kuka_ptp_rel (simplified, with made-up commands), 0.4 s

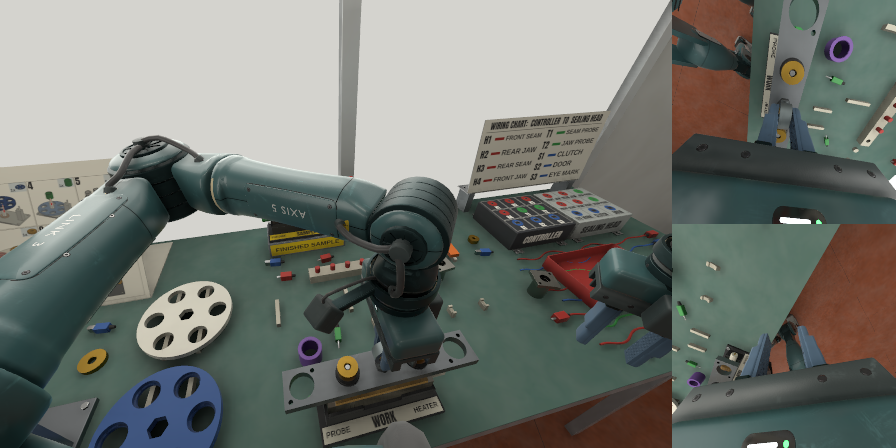R joints 112 69 -104 125 -80 91 77, 362 -280 162, 1 0 -100, -38 -92 -1, 39. L joints 92 15 -85 119 -85 94 -142, 301 -6 143, 0 0 -100, 92 40 0, 16. Torso joints 400. Base. Camera 114 19 482, 78 17 -60, 22 -98 0

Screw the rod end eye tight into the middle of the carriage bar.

L: PTP_REL {A1 -0.01, A2 0.17, A3 0.02, A4 0.16, A5 0.02, A6 -0.01, A7 -0.27}
L: GRIP(27.2)
